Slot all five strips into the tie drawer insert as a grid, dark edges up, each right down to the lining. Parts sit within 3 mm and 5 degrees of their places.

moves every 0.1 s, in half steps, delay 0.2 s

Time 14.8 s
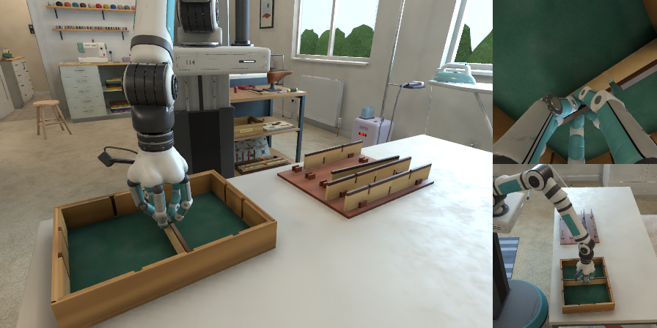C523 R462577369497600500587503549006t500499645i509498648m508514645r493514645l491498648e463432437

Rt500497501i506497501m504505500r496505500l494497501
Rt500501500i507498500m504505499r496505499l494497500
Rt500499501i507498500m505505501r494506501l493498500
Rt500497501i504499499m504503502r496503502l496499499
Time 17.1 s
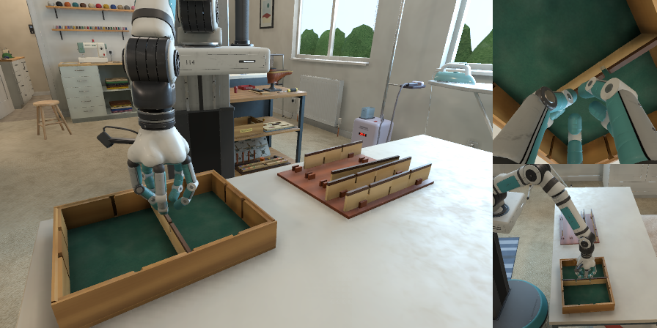C523 R467565370497600500585503553026t500490647i519494647m515522647r484522646l481494647e467422444

R615498538501464499500
R615500538501464499500
R613500539500462497500
R613500539500462497500
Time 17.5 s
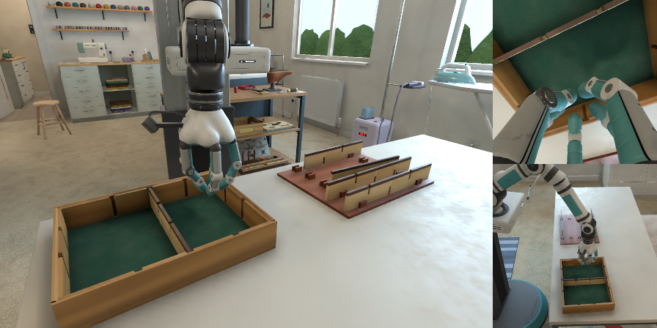C523 R490561377497600499568503573026t500490647i519494647m515522647r484522646l481494647e479418448

R613500539501464499500
R615500538501464499500
R613502539500464497500
R610502539500464497500
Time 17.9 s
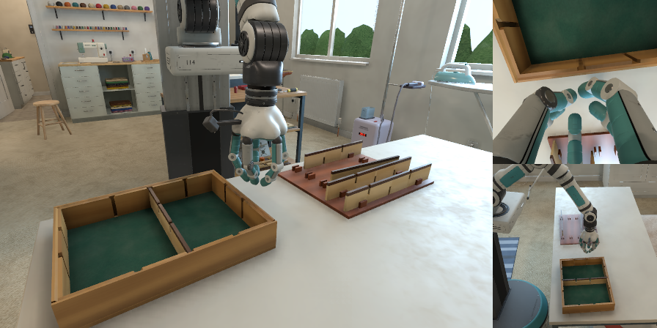C523 R515561385497600499546502589026t500490647i519494647m515522647r484522646l481494647e491418452

R610500539501464499500
R612498538501462499500
R612500538501462499500
R612500538501464499500
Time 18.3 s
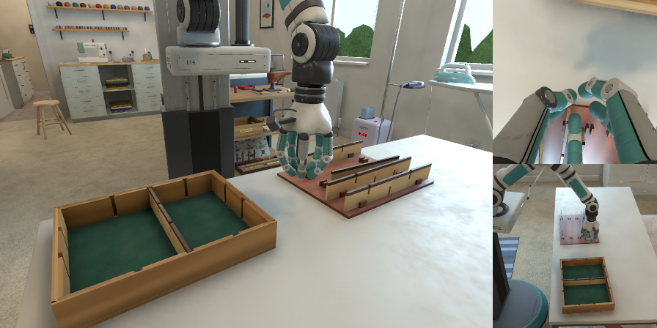C523 R539561393498600499520501598026t500490647i519494647m515522647r484522646l481494647e503421457

R613500536500464497500
R613500539500464497500
R613500539501464499500
R610500539501464499500
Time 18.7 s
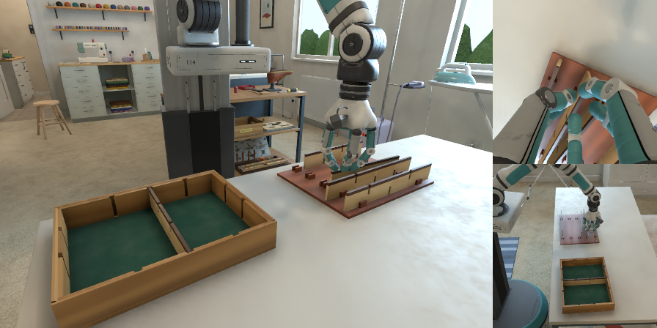C523 R564561401499600499492501600026t500490647i519494647m515522647r484522646l481494647e515426461

R610500539501464499500
R609502538501464499500
R598510535501466499500
R578518529499472499500
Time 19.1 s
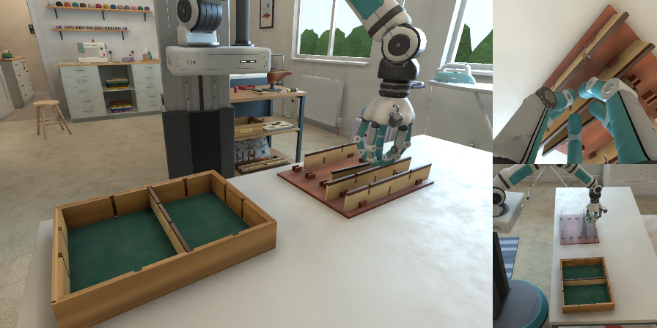C523 R589561409499600500466500594026t500490647i519494647m515522647r484522646l481494647e526435466

R547520518499484499500
R518516510
R501508504500498497500
R497502503
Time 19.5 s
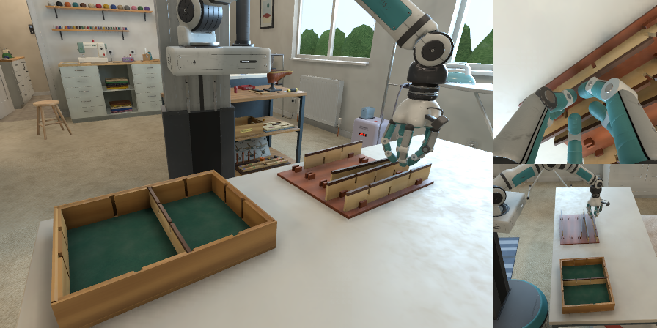C523 R604565414499600500450499587026t500490647i519494647m515522647r484522646l481494647e532444467

hold
hold
R496510501
R496520501500502500500
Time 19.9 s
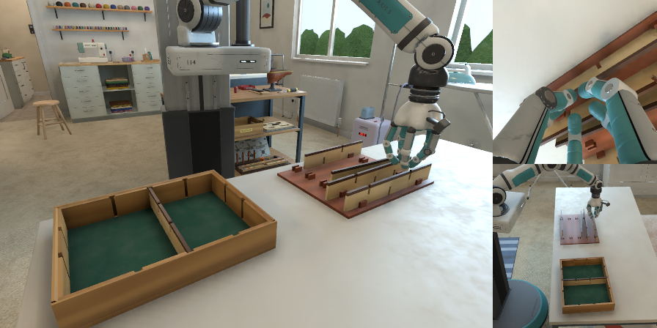C523 R604566414500600500450500586026t500490647i519494647m515522647r484522646l481494647e532444467

R496526501
R496526501
R494528503
R496528504
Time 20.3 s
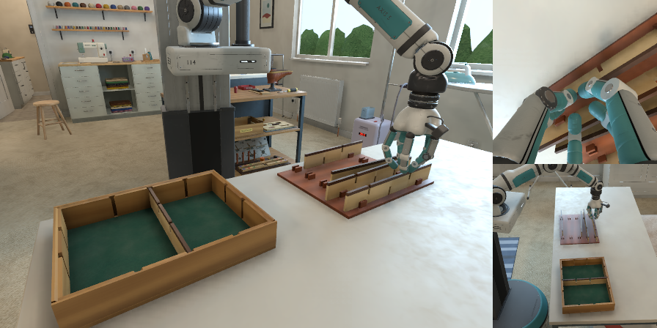C523 R604570413500600500450500587026t500490647i519494647m515522647r484522646l481494647e533448466

R497522503
R496514504
R496506504
hold
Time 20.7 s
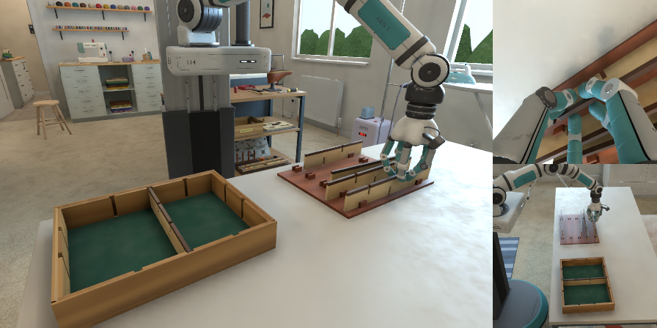C523 R604576413500600500450500587026t500490647i519494647m515522647r484522646l481494647e534451466

hold
hold
Rt500504500i497501500m498497500r501498501l503501500
R494496503t500506500i495502500m497496500r502497501l505502500
Rm497495500r503496500
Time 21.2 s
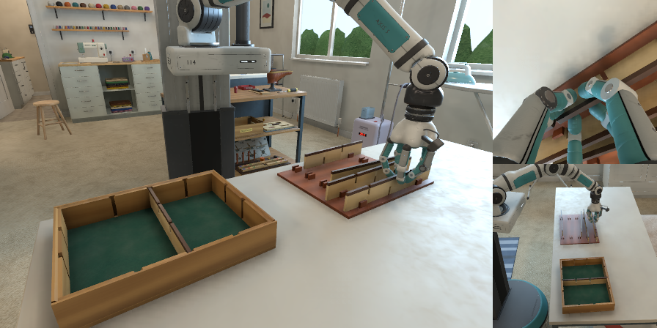C523 R604576414500600500450500587025t500491647i519494647m515521647r484522646l481494647e534452466

Ri495502500m497495500r504495500l505502500
R497500503i495502500m497495500r504495500l505502500
Ri494501500m497495500r503496500l505501500
Ri493502499m500499499r504495499l506502499
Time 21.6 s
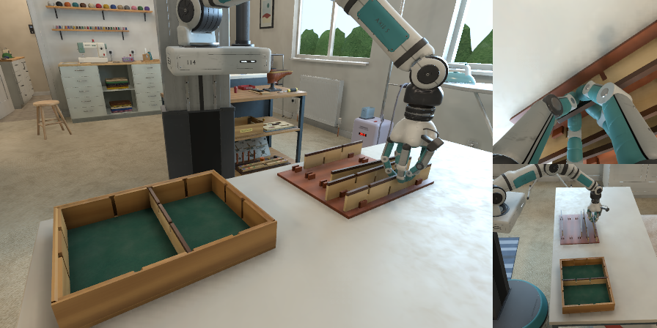C523 R604576414500600500450500587014t500496647i514496648m512516647r488517647l486496647e534451466

Ri492503499m500500499r500499499l507502499
Ri490503500l509503500
Rl510503500
Rt500512493i481506486m491487492r510486492l518506488
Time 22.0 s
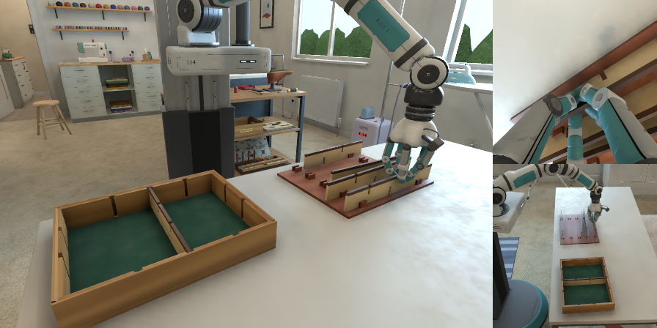C523 R604576414500600500450500587013t500495648i512496651m511516647r489516647l488496650e534451466

R496498504t500522484i468511471m483476481r518475481l531510472
R496490504t500528478i460513459m479470472r522469471l538512460
R496478504i461512463r517469473l537511464
R496460504t500524481i462511464m483470474
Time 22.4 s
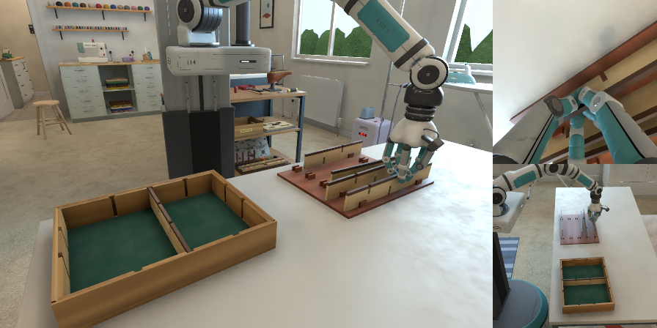C523 R604575414500600500450500587006t500499645i509499648m507515645r494515645l490498648e534451466

R494444503m484470474
R497428503r515468473
R493422501500502500500
R473424496500514500500
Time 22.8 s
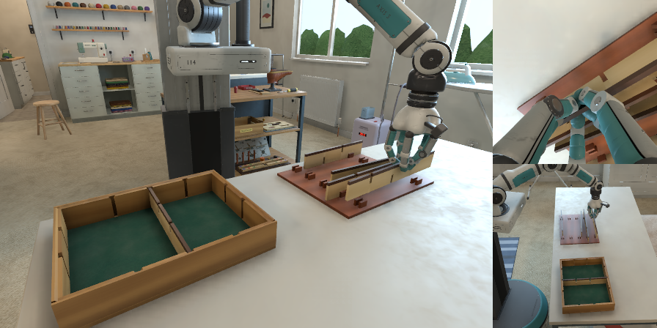C523 R604564414500600500450500587005t500499645i509499648m507515645r494515645l491499648e532443468

R446434489500528500500m485469474r514468473
R414456482500546500500
R394478476501558501500
R384492475501564501500
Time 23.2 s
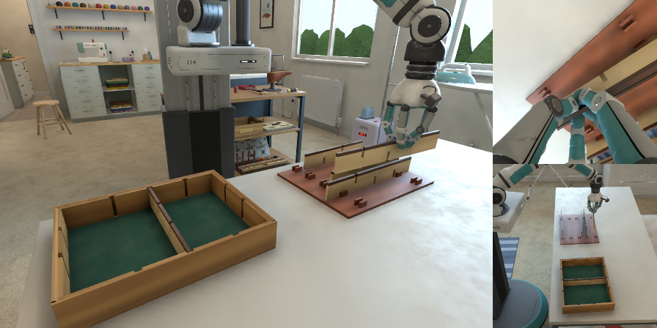C523 R594551411501600500469500595005t500499645i509498648m507514645r494514645l491498648e524429468

R384498475500566503500
R383500476499566501500t500524480m486469474r513467473l536510466
R383500476499566501500
R383500474501566501500
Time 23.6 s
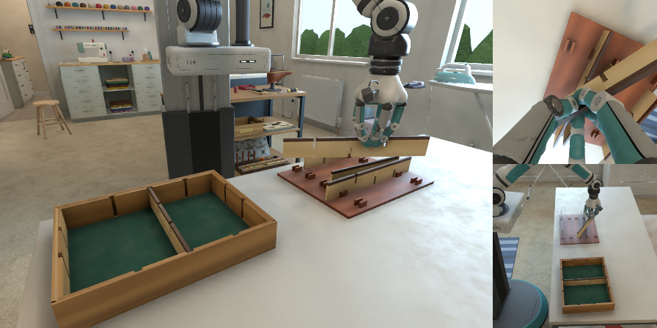C523 R570550405500600500516500599005t500499645i509498648m507514645r494514645l491498648e513419466

R383500474501566501500m487469475r512467474
R384500475500564503500
R385498476499564501500
R383500476500564500500
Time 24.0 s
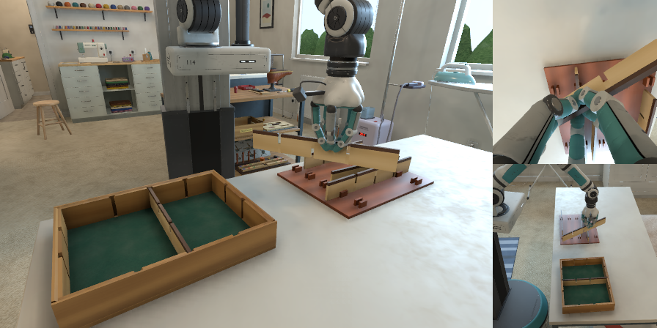C523 R545550399500600501561500579005t500499645i509498648m507514645r494514645l491498648e501413463

R384500475500566500500
R384500475500566503500m488469476r511467474
R384498475500564503500
R383500476501564501500
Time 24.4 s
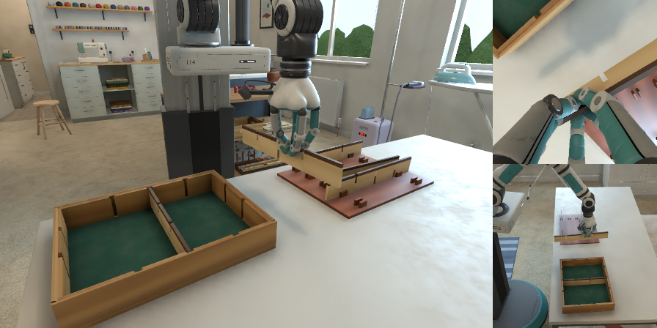C523 R520550393500600501591500541005t500499645i509498648m507514645r494514645l491498648e490410460

R383500474500566500500
R384500475500566500500
R384500475501564501500t501525480m489469477r510467475
R384500475501564501500
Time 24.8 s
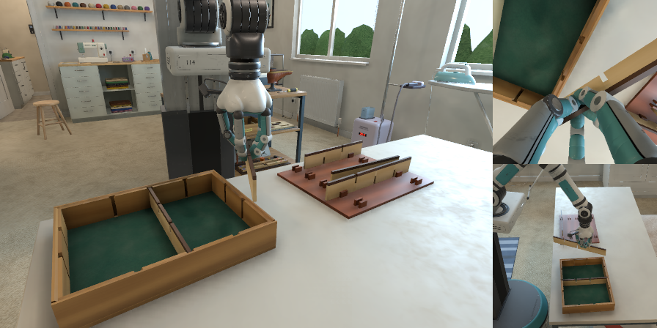C523 R496550388501600501600499494005t500499645i509498648m507514645r494514645l491498648e478408457

R384500475500564500500
R384498475499566501500
R384500475499566501500t501525480m490469477r509466475
R385508476500564500500
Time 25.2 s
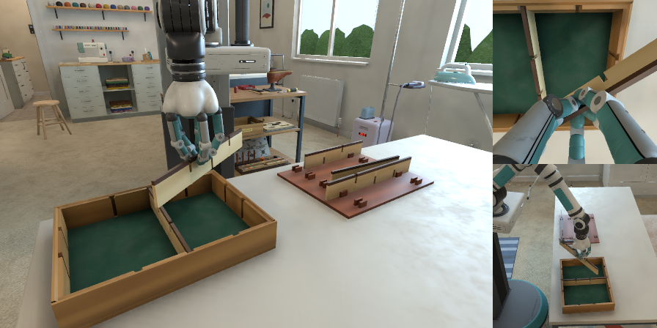C523 R471550382501600501585500448005t500499645i509498648m507514645r494514645l491498648e466410455

R390516478500560500500
R418532483501546501500
R449544492501528501500t501525479m491469477r508466475
R477538497500514500500
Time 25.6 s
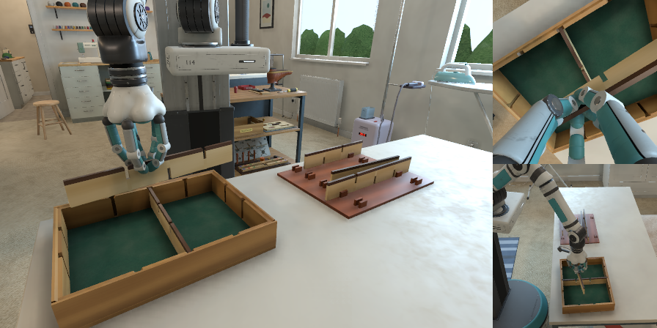C523 R449553376502600501556500417005t500499645i509498648m507514645r494514645l491498648e456414450

R494524500
R500510503t501525479m492469478r508466476
R501504504499498501500
hold
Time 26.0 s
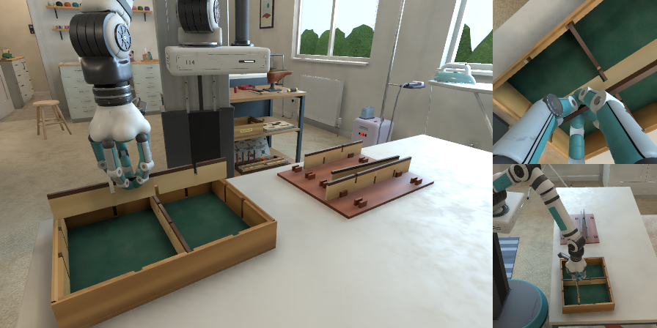C523 R446559376502600501550500414005t500499645i509498648m507514645r494514645l491498648e454418447

hold
R500504503503500500500t501526479r506466476
R500510503
R500514503503500500500t501526479m493469478
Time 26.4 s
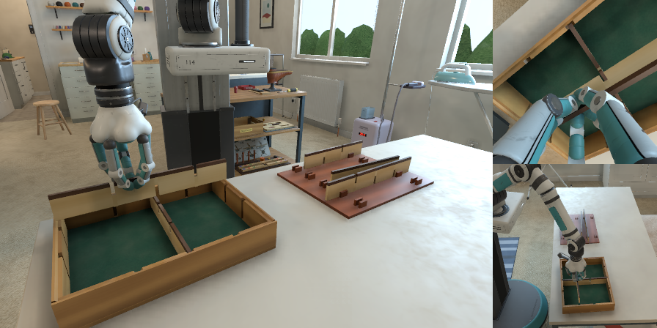C523 R446560376501600502551501414005t500499645i509498648m507514645r494514645l491498648e454419447

R500514503
R500516503
R497518503
R497520503t501526479m494468479r505466476
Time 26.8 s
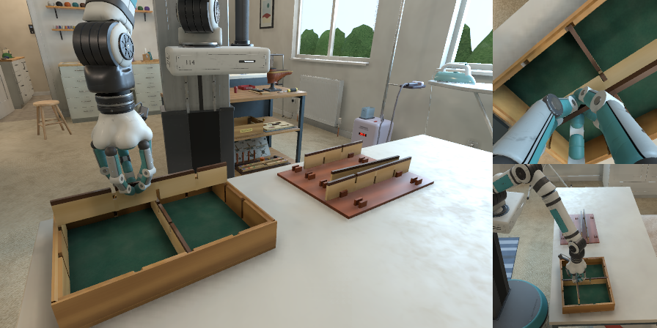C523 R447563376501600503551502414005t500499645i509498648m507514645r493514645l491498648e454421445

R499522501
R500526503
R500528503
R499528504
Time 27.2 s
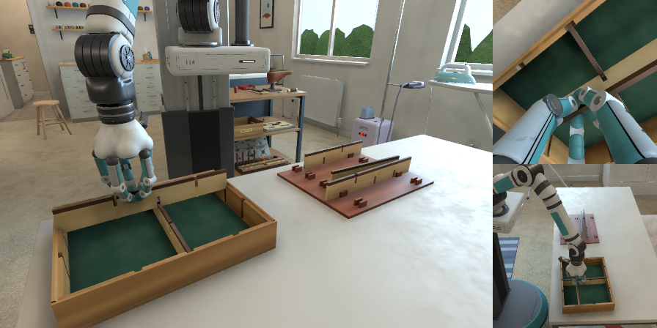C523 R446568376501600503551502414005t500499645i509498648m508514645r493514645l491498648e454424443

R499526504t501526479m495468479r504466477
R500524503t501526479
R500524503t501526478
R500520503t501526479
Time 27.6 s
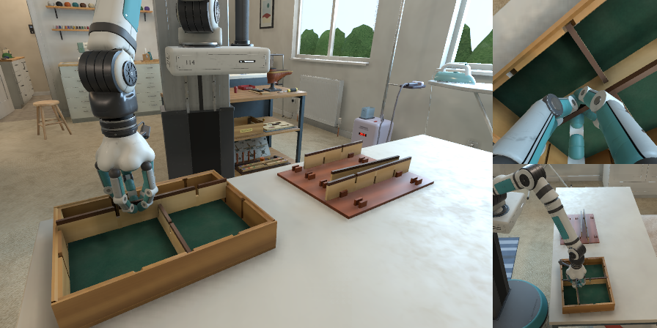C523 R446573376501600503551502414005t500499645i509498648m508514645r493514645l491498648e453428440

R500514503t501526479m495468480r503465477
Rt501526478m496468480
R500502503t501526478
Rt501526478
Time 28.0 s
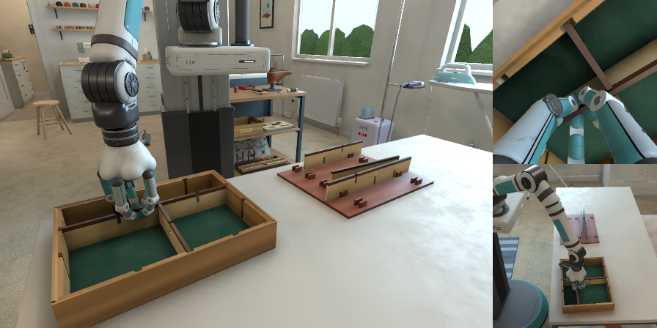C523 R447576376501600503551502414005t500498645i509498648m508513645r493513645l491498648e453430439

Rt501527478
Rt501511492i479506484m501488493r499484492l520506485
Rt500495501i506497501m504505500r496505500l494497501
Rt500494500i506497501m504505500r496505500l494497501
Rt500496501i506498501m504505500r495505500l494498501
Rt500500501i507498500m504505499r495505499l493498500
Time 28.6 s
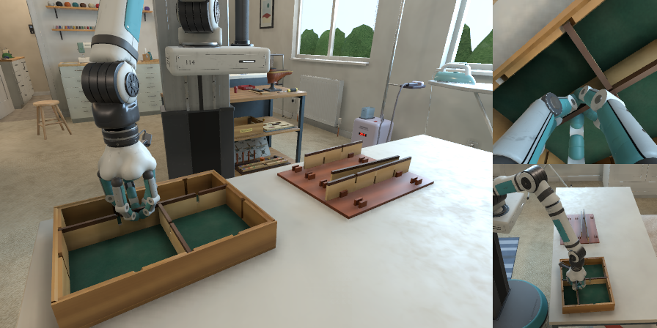C523 R447577376501600503551502414010t500496645i513496649m509516644r492516645l487496648e453430439

Rt500500501i507498500m505506501r495506501l493498500
Rt500498501m504503502r496503502l496499500
Ri501500498m502501502l500500498
Ri504499499
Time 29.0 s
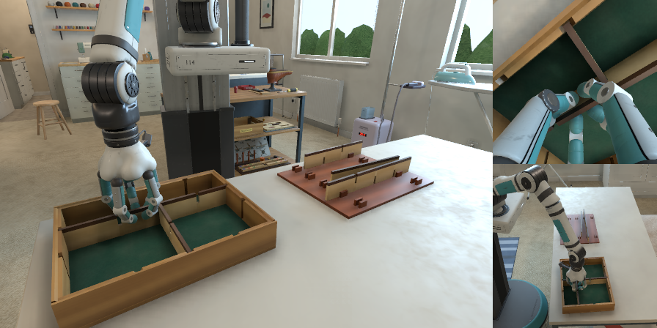C523 R447577376501600503551502414023t500494646i519494649m514522645r486522645l480493649e453430439

Rt500499500i506498499
Ri506498499m500499500
Ri505499500
hold
Ri504500503
R500492506i501502502
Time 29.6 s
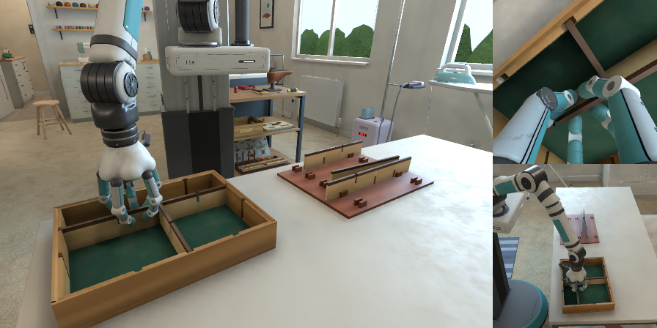C523 R446576375501600503551502414026t500491647i520493645m516522646r484522646l481494647e453430439

R500482506i498503501
R501462504i497503501
R506448506500496500500t500499500i498500500r500499500
R530442521500480500500i500498500
R558450544500460500500
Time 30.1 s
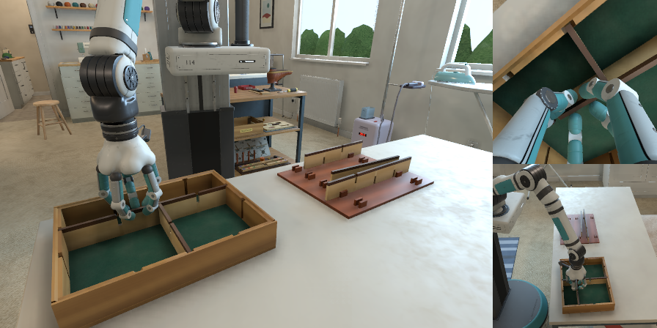C523 R447571376501600503551502414026t500491647i519496647m516522646r484522646l481494647e454425442

R581468558499444499500
R592486566499436499500
R596496568500434500500
R596500568500432500500
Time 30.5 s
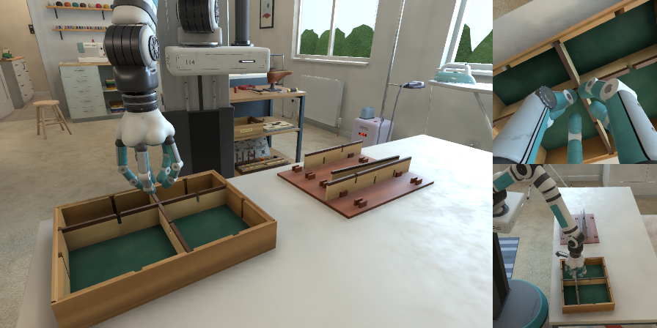C523 R460562385500600503575501434026t500490647i519494647m516522646r484521646l481494647e462414450

R596502568500432500500
R595502569500434500500
R595500569500434497500
R595500569500434497500
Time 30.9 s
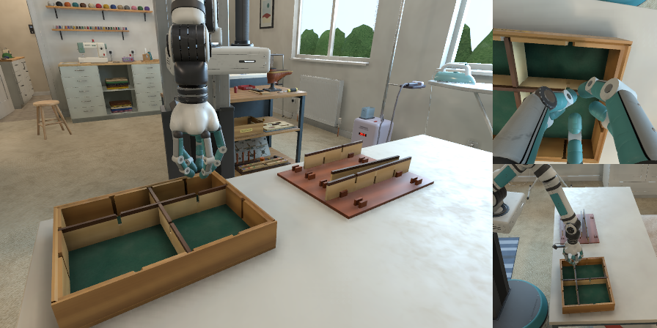C523 R481562399498600502598502479026t500490647i519494647m516522646r484521646l481494647e474409456

R596500568500432497500
R595500569501432499500
R594500568501434499500
R594502568500434497500
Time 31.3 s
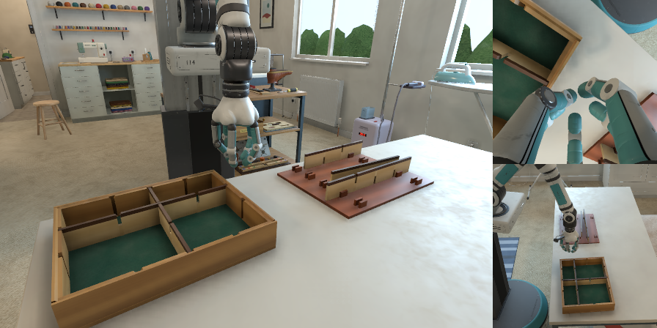C523 R502562413498600501596501529026t500490647i519494647m516522646r484521646l481494647e486406462

R594502568500434497500
R595500569500434500500
R595500569500434500500
R595500566500434497500
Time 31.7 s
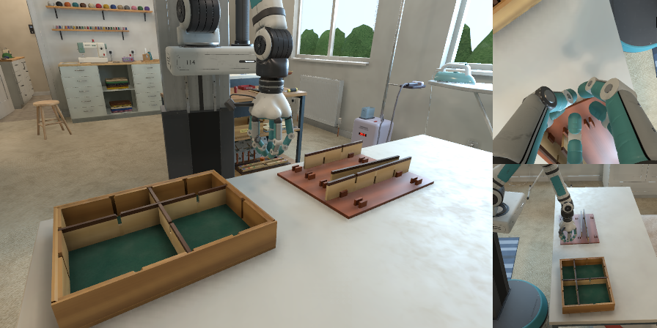C523 R522562428498600500571501571026t500490647i519494647m516522646r484521646l481494647e498406470

R594500568501432496500
R594500568501432499500
R595502566501434499500
R595502566501434499500
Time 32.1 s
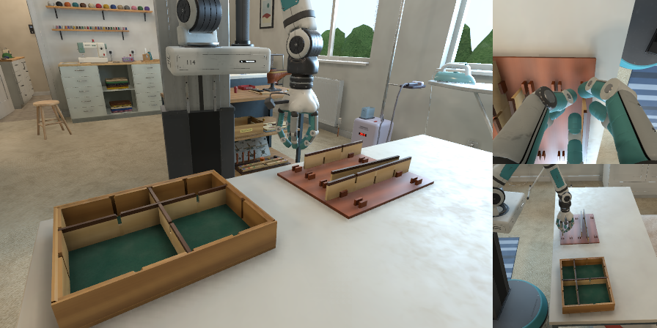C523 R543562442499600500527501596026t500490647i519494647m516522646r484521646l481494647e508407479

R594502568501434499500
R592502566501436499500
R584510561501442499500
R568518551501452499500
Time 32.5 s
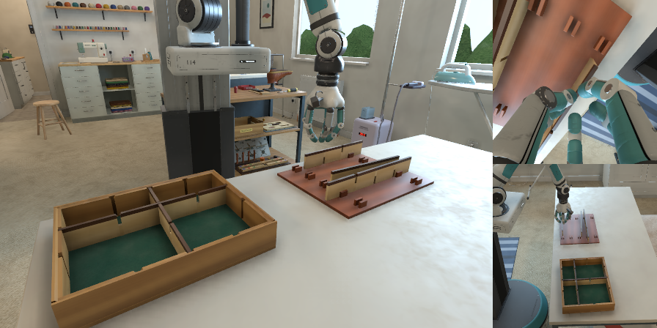C523 R564562456499600500478500598026t500490647i519494647m516522646r484521646l481494647e519411487

R540520531501470499500
R517518514501486499500
hold
hold
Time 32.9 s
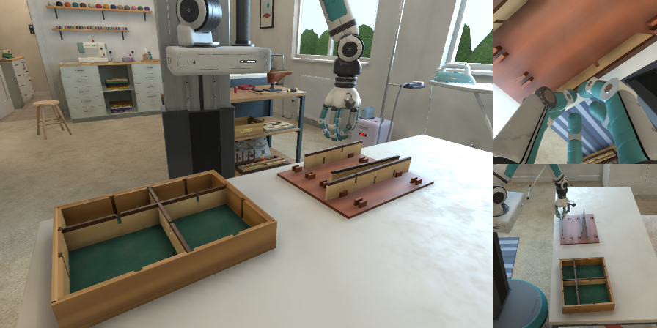C523 R577565465499600500450499587026t500490647i519494647m516522646r484521646l481494647e525415490

hold
hold
R497510503499500499500
R497520503
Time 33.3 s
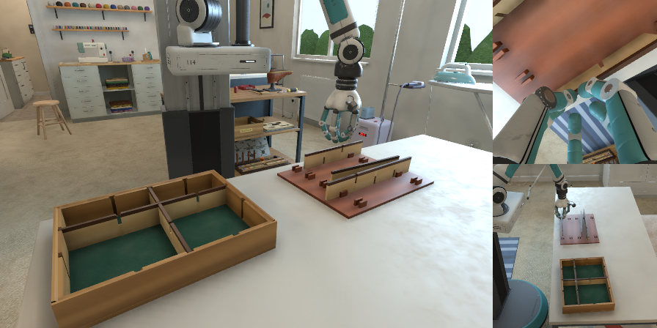C523 R577566465499600501450499586026t500490647i519494647m516522646r484521646l481494647e525416490

R497526503
R499528501
R499530501
R497530500
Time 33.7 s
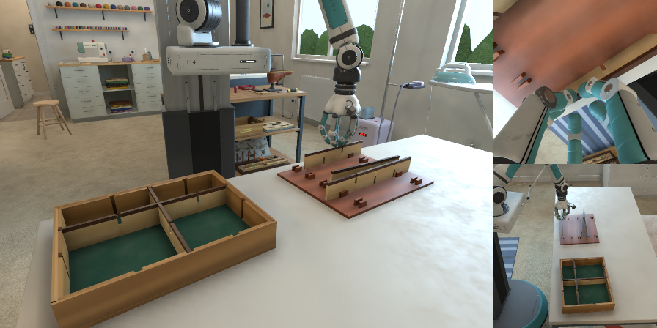C523 R577571465500600500449500586026t500490647i519494647m516522646r484521646l481494647e528419489

R496522501
R496514504
R499506504
R497504503
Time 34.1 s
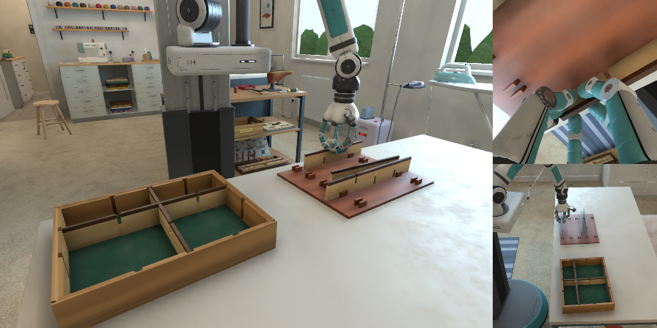C523 R577576465500600500450500586026t500490647i519494647m516522646r484521646l481494647e530422488

hold
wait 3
Rt500503500i496501500m499498501r502497500l503501500
Rt500505500i495502500m498497501r503496500l505502500
R497500503t500505500i494502500m497496500r503496500
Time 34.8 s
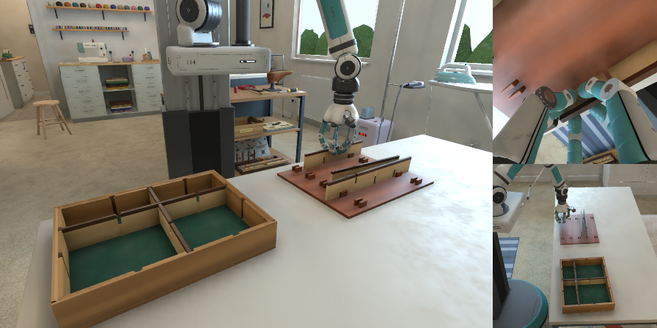C523 R577576465500600500450500586026t500490647i519494647m516522646r484521646l481494647e530422488

Ri494502500m496495500r503496500l505502500
Ri494502500m496495500r503496500l505502500
Ri493502499m497495500r503496500l506501500
Ri491503499m498497499r500499499l507502499
